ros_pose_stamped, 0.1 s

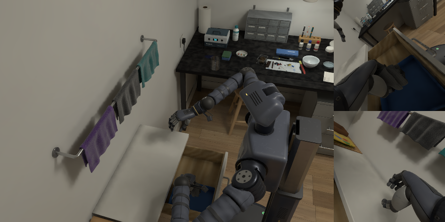R 484 -160 271, 39 27 -88, 72 51 47, 40, tips 15 20 124, 21 75 125, 4 74 125, -13 75 122, -27 77 110. L 336 88 113, 0 0 -100, -3 100 0, 20, tips 16 -30 125, 21 -66 125, 4 -65 125, -12 -60 122, -28 -61 110. Base. Camera 104 915 1458, 27 -68 -68, -95 -32 -6
right_pose: {position: {x: 0.4839, y: -0.1602, z: 0.2708}, orientation: {x: 0.446, y: 0.861, z: 0.214, w: 0.113}}
right_gripper: {position: 0.0398}
right_thumb: {thumb_x: 0.0152, thumb_y: 0.0196, thumb_z: 0.1244}
right_index: {index_x: 0.0209, index_y: 0.0745, index_z: 0.1252}
right_middle: {middle_x: 0.0041, middle_y: 0.0743, middle_z: 0.1252}
right_ring: {ring_x: -0.0127, ring_y: 0.0750, ring_z: 0.1218}
right_little: {little_x: -0.0272, little_y: 0.0774, little_z: 0.1095}
left_pose: {position: {x: 0.3364, y: 0.0880, z: 0.1131}, orientation: {x: -0.017, y: 1.000, z: 0.000, w: 0.001}}
left_gripper: {position: 0.0200}
left_thumb: {thumb_x: 0.0156, thumb_y: -0.0303, thumb_z: 0.1247}
left_index: {index_x: 0.0209, index_y: -0.0657, index_z: 0.1254}
left_middle: {middle_x: 0.0038, middle_y: -0.0650, middle_z: 0.1250}
left_ring: {ring_x: -0.0122, ring_y: -0.0603, ring_z: 0.1221}
left_little: {little_x: -0.0277, little_y: -0.0615, little_z: 0.1095}
base: {forward: 0.0000, left: 0.0000, turn_left: 0.000}

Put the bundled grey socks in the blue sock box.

right_pose: {position: {x: 0.4839, y: -0.1603, z: 0.2708}, orientation: {x: 0.446, y: 0.861, z: 0.214, w: 0.113}}
right_gripper: {position: 0.0399}
right_thumb: {thumb_x: 0.0148, thumb_y: 0.0194, thumb_z: 0.1245}
right_index: {index_x: 0.0209, index_y: 0.0746, index_z: 0.1252}
right_middle: {middle_x: 0.0041, middle_y: 0.0742, middle_z: 0.1253}
right_ring: {ring_x: -0.0128, ring_y: 0.0751, ring_z: 0.1218}
right_little: {little_x: -0.0272, little_y: 0.0772, little_z: 0.1095}
left_pose: {position: {x: 0.3365, y: 0.0880, z: 0.1070}, orientation: {x: -0.017, y: 1.000, z: 0.000, w: 0.001}}
left_gripper: {position: 0.0159}
left_thumb: {thumb_x: 0.0157, thumb_y: -0.0327, thumb_z: 0.1242}
left_index: {index_x: 0.0208, index_y: -0.0640, index_z: 0.1251}
left_middle: {middle_x: 0.0039, middle_y: -0.0635, middle_z: 0.1241}
left_ring: {ring_x: -0.0121, ring_y: -0.0593, ring_z: 0.1218}
left_little: {little_x: -0.0275, little_y: -0.0620, little_z: 0.1095}
